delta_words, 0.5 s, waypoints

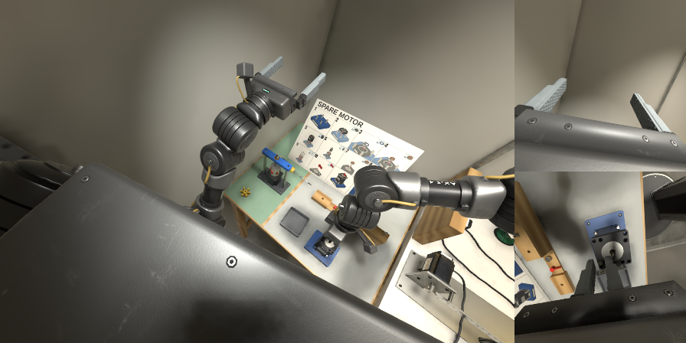R 250 657 167, 0 100 0, -69 1 -72, 18. L 96 251 434, 68 -20 70, 71 -7 -70, 110. Base. Camera 772, 0 85 53, 100 0 0

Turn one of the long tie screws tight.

R right 8 up 38 away 3 ccw 16 L right 0 B500500500
